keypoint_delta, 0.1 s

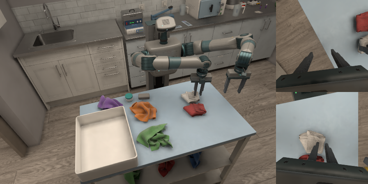R 364 871 940, 0 100 0, 100 0 -7, 27. L 580 832 905, 0 100 0, -100 0 9, 80. Base. Camera 1761, -5 66 75, 100 7 0

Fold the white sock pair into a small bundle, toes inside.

R499477500495500501507501501 L500500500 B500500500
